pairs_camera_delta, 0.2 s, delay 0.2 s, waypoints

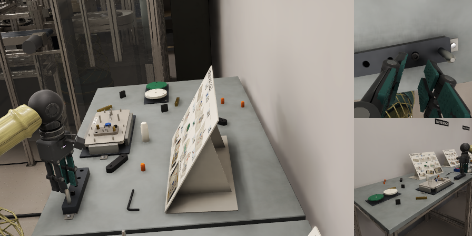R -316 180 1128, 9 91 42, -44 41 -80, 29. Base. Camera 672, -8 -90 -42

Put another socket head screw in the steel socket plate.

position x=+2 y=+16 z=+9 | base forward=+0 left=+0 turn_left=+0.1
